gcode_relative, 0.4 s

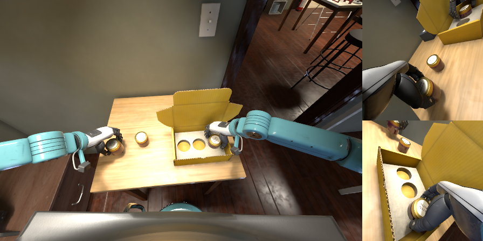R 413 -142 830, -8 -3 -100, 73 67 -8, 62, tips 15 9 125, 21 85 126, 4 85 125. L 372 278 854, 3 -2 -100, -91 42 -3, 48, tips 16 -15 125, 22 -78 126, 4 -79 125. Base. Camera 135 1 1369, 58 1 -81, 1 -100 0

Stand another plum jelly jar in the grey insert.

T1 G91 G1 X0.2 Y-1.0 Z17.9 A0.0 B-0.5 C0.0 S66.8
T2 G91 G1 X1.3 Y-14.0 Z16.3 A0.0 B0.0 C-3.0 S33.5
